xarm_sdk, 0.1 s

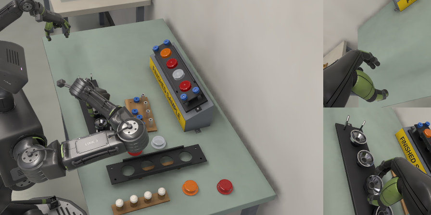R 357 42 51, 1 -2 -100, 83 56 0, 48, tips 14 15 125, 24 78 125, 7 77 125, -10 43 56, -22 42 51. L 370 474 133, 1 1 -100, -100 4 -1, 62, tips 15 -8 124, 24 -85 125, 7 -85 125, -10 -40 66, -21 -39 60. Base. Camera -95 -1113 1261, 40 60 -70, 86 -51 5
right.set_servo_cartesian([357.1, 42.2, 50.9, -179.8, 1.1, 124.0])
right.set_gripper_position(426)
right.move_thumb(14.0, 14.6, 124.6)
right.move_index(23.9, 77.9, 125.2)
right.move_middle(6.7, 77.4, 125.5)
right.move_ring(-10.2, 42.8, 56.0)
right.move_little(-22.1, 42.0, 50.6)
left.set_servo_cartesian([370.4, 474.4, 133.3, -179.5, 0.4, -92.6])
left.set_gripper_position(550)
left.move_thumb(14.5, -8.1, 124.3)
left.move_index(23.8, -85.2, 125.5)
left.move_middle(6.6, -85.4, 125.1)
left.move_ring(-10.1, -40.5, 66.2)
left.move_little(-20.9, -39.4, 59.7)
base.move(0.0, 0.0, 0.0)

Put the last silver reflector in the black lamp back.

right.set_servo_cartesian([357.0, 40.4, 62.1, -179.8, 1.1, 124.1])
right.set_gripper_position(499)
right.move_thumb(14.0, 9.6, 124.6)
right.move_index(23.9, 82.9, 125.2)
right.move_middle(6.7, 82.4, 125.5)
right.move_ring(-10.5, 42.3, 55.8)
right.move_little(-21.7, 42.0, 50.5)
left.set_servo_cartesian([370.3, 474.4, 133.4, -179.5, 0.4, -92.6])
left.set_gripper_position(551)
left.move_thumb(14.6, -8.2, 124.4)
left.move_index(23.8, -85.6, 125.5)
left.move_middle(6.6, -86.0, 125.1)
left.move_little(-21.3, -39.5, 58.9)
base.move(0.0, 0.1, 0.0)
